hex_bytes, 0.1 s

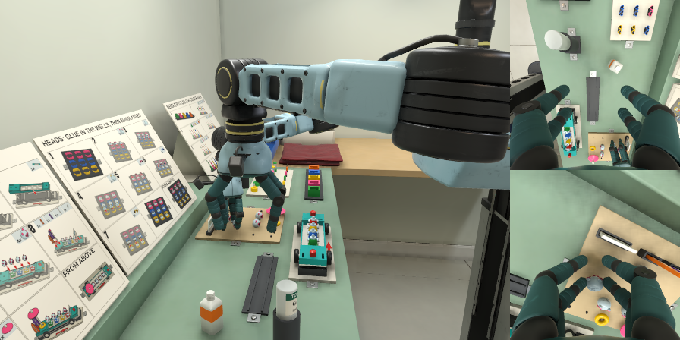R -76 409 910, -3 100 -2, -29 1 96, 18, tips 19 -17 131, 19 17 131, -19 19 132, -19 -19 131. L -17 249 566, 0 100 0, -99 0 14, 69, tips 19 43 131, 19 -43 131, -19 -43 131, -19 43 131. Base. Camera 450, 0 28 96, 100 1 0

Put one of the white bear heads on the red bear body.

8067FF7FA800800800D5E8008008008008008008007F17F280080080080080080080080080060B800800800800800800800800800800800800800800800
